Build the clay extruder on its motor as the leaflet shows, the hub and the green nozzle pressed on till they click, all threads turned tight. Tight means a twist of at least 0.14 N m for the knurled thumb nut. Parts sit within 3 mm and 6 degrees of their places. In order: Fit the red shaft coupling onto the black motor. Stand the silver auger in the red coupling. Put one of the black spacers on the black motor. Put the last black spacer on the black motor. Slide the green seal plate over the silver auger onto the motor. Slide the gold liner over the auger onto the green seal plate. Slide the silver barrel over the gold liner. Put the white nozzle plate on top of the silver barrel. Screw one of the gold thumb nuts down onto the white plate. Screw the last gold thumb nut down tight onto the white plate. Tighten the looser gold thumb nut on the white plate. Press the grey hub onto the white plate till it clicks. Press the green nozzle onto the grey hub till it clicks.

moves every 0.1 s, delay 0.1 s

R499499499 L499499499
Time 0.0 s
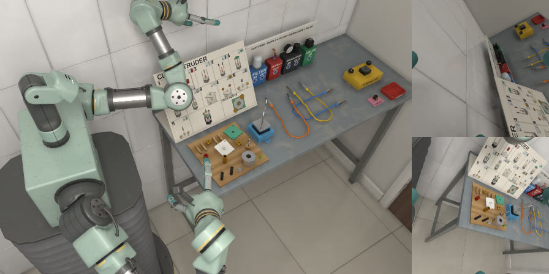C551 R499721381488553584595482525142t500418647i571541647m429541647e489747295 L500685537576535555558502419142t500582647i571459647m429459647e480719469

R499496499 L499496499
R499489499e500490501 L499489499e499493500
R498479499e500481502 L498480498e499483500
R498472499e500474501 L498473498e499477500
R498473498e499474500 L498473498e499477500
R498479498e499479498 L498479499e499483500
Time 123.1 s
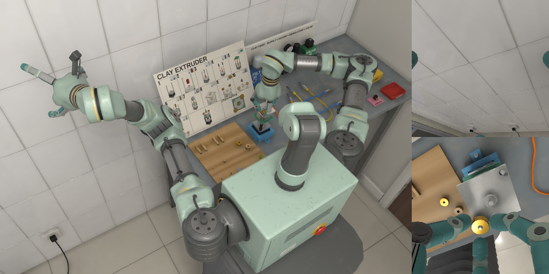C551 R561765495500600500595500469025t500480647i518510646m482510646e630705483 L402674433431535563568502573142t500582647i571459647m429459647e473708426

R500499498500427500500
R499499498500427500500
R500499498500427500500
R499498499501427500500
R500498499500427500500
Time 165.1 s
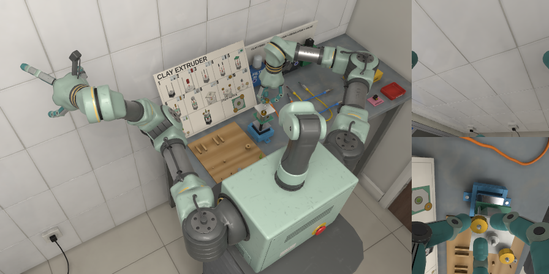C551 R566765511500600500526500403025t500479647i518511647m482510646e630702482 L402674433431535563568502573142t500582647i571459647m429459647e473708426

R500498498500428500500
R500498498500427500500
R499498498500427500500
R500498499500428500500
R500498499500428500500
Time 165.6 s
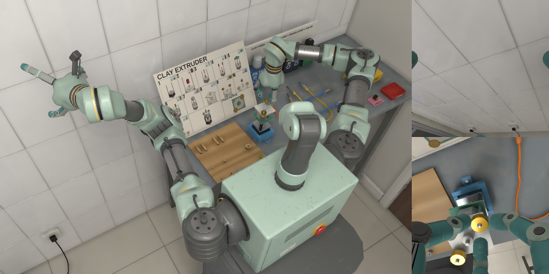C551 R566764511500600500600500491025t500479647i518511647m482510646e630697482 L402674433431535563568502573142t500582647i571459647m429459647e473708426

R500499498500428500500
R499499498500428500500
R499499498500428500500
R499498499500428500500
R500498499500427500500e495489501
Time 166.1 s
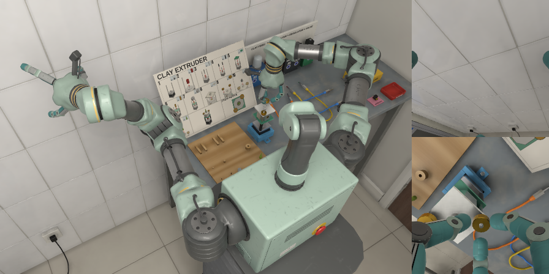C551 R566765511500600500553500585025t500479647i518511647m482510646e629694482 L402674433431535563568502573142t500582647i571459647m429459647e473708426

R500498498500427500500
R500498498500430500500
R500501498500442500500
R500503498500456500500t500504500i495497499m503498500
R500503499500475500500t500505500m504497500
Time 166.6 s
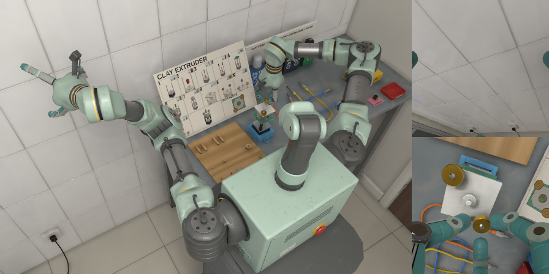C551 R566765511500600500455500590025t500480647i518511647m482510646e629691482 L402674433431535563568502573142t500582647i571459647m429459647e473708426

Rt500505500i495497500
Rt500505500i501500500m504498500
R500499498t500501499i498499499m502500499
Rt500504498i494496497m506497497
Rt500507496i489494494m510495494
Rt500505498i492495496m507496497
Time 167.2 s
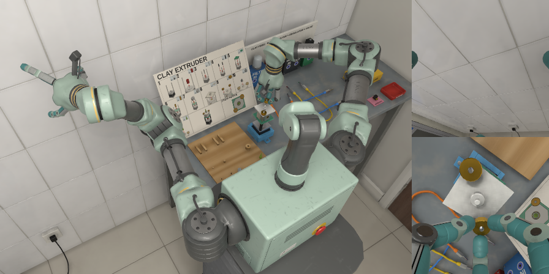C551 R565766511500600500442500582015t500485646i514508646m486508646e628691482 L402674433431535563568502573142t500582647i571459647m429459647e473708426

R500499498500505500500
R500500498500525500500m505498498
R500501498500549500500t500503499m505497498
R500501498500566500500t500503498i494497497m505497497
R501501498500573500500t500504498i493497497m506496497
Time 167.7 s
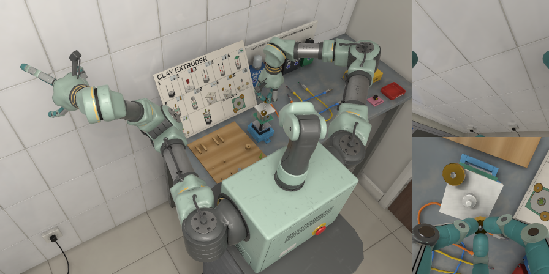C551 R565765511500600500475500597009t500488645i512506645m489507645e629692482 L402674433431535563568502573142t500582647i571459647m429459647e473708426

R501501498500574500500t500504498i492496496m507495496
R501501497500574500500i491496496m508495496
R501501497500574500500
R500501497500574500500
R500501497500574500500
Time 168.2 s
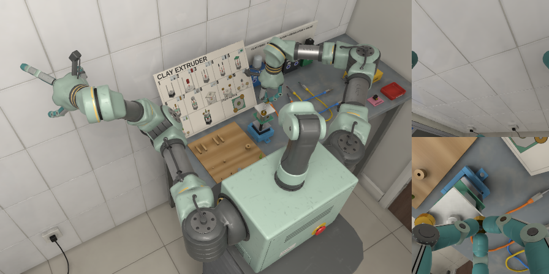C551 R565765511500600501582500557008t500489644i512505645m489506645e630696482 L402674433431535563568502573142t500582647i571459647m429459647e473708426

R500501497499574500500i491497496
R500501497499574500500e497508502
R500501498500574500500
R500501497500574500500
R500501497500574500500
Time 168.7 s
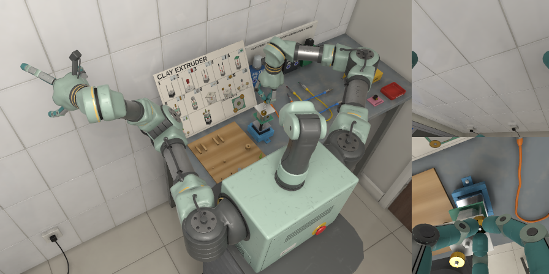C551 R565765511500600500592500460008t500489644i512505645m489506645e630699483 L402674433431535563568502573142t500582647i571459647m429459647e473708426

R500501498500574500500
R500501498500574500500
R500501498500574500500
R500501498500574500500
R500501498500574500500
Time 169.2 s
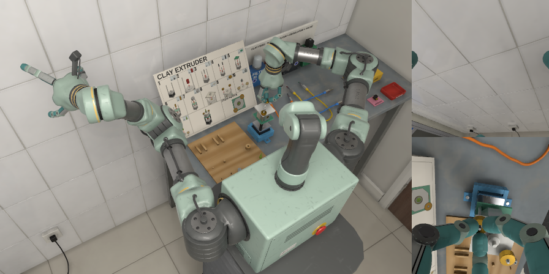C551 R565765511500600501505501400008t500489644i511505645m489506645e630703482 L402674433431535563568502573142t500582647i571459647m429459647e473708426

R500501498500574500500e498508501
R501501498500574500500
R501501498500574500500
R501501498499574500500
R501501498500574500500
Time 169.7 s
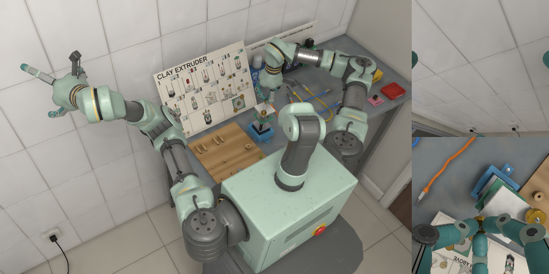C551 R565765511500600501412500452008t500489644i511505645m489506645e630707482 L402674433431535563568502573142t500582647i571459647m429459647e473708426

R501501498500574500500
R501501498500571500500i492497496
R501501498500557500500t500501499i495499497m505498497
R501501498500539500500t500495501i501502500m498501500
R501501497500520500500t500491502i506505501m494503501
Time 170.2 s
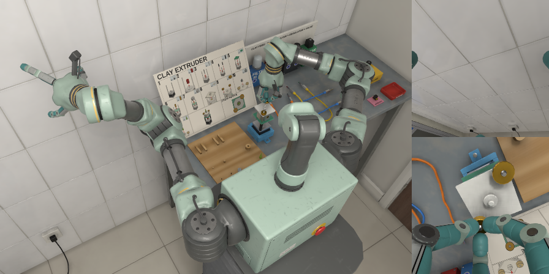C551 R565765511500600501413500549008t500490644i512505645m489507645e630712482 L402674433431535563568502573142t500582647i571459647m429459647e473708426

Rt500490503i506505502m493504502
R500500498t500492502i507505502m492504502
Rt500497501i503502501m493503502
Rm497501501
Rt500501500m501499500
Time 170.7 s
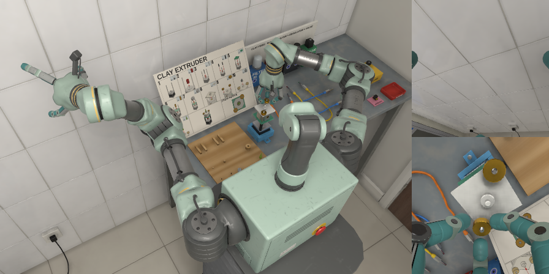C551 R566766511500600500419500559027t500479647i518510646m481511647e630713482 L403674433431535563568502573142t500582647i571459647m429459647e473708426

hold
hold
R499498498i499500500
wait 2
R499496499500476500500
R499493499500452500500
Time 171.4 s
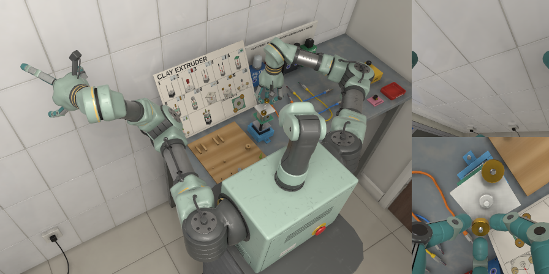C551 R565766511500600500419500559025t500480647i517510646m482510647e630713482 L402674433431535563568502573142t500582647i571459647m429459647e473708426

R500493499500434500500
R500495498500430500500
R500498498500429500500
R500498498500429500500
R500499499500430500500
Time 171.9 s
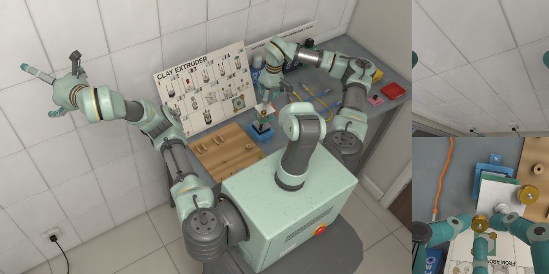C551 R565764511500600500403500474025t500480647i517510646m482510647e630708482 L402674433431535563568502573142t500582647i571459647m429459647e473708426

R500498499500430499500
R500498499501429500500
R499498498501429500500
R500499498500429500500
R500498498500429500500
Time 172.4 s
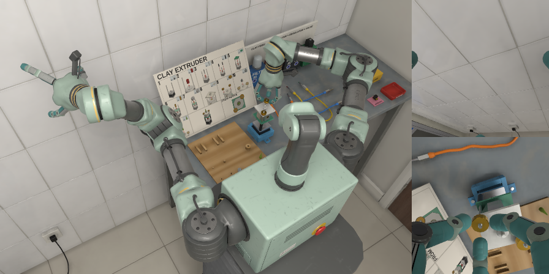C551 R565764511500600500488500401025t500480647i517510646m482510647e630703483 L402674433431535563568502573142t500582647i571459647m429459647e473708426

R500498498500429500500
R499498498500429500500e497489501
R500499498500429500500
R500498499500429500500
R500499499500429500500
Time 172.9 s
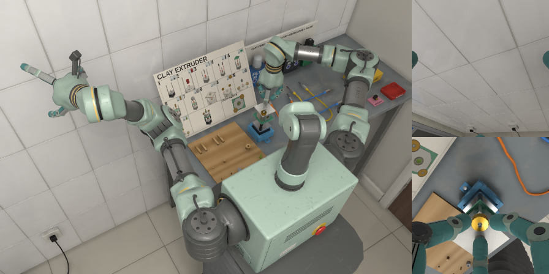C551 R565764511500600500576500435025t500480647i517510646m482510647e630700483 L402674433431535563568502573142t500582647i571459647m429459647e473708426

R499498499500430500500
R499498498500430500500
R499498498500429500500
R500498498500429500500
R500499498500431500500
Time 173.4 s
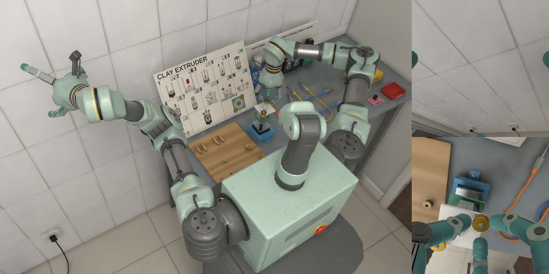C551 R565764511500600500593500536025t500480647i517510646m482510647e629696483 L402674433431535563568502573142t500582647i571459647m429459647e473708426

R500500498500442500500
R500501498500456500500t500505500i497498500m504498500
R500501498500475500500i496497500
Rt500505500m505497500
R499499499t500505500i496497500m505497500
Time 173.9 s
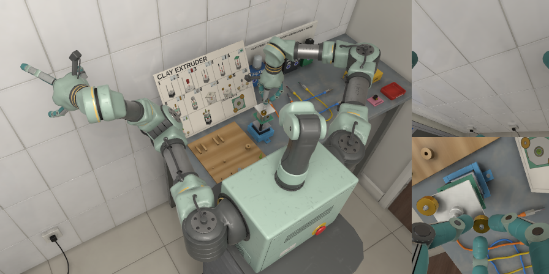C551 R565765511500600500536500593017t500484647i515509647m485509647e629694482 L402674433431535563568502573142t500582647i571459647m429459647e473708426

Rt500505500i496498500m505497500
Rt500501500i499500500m501499500
Rt500505497i494496496m507496496
Rt500507497i491495496m510494495
Rt500507497i491494496m510494495
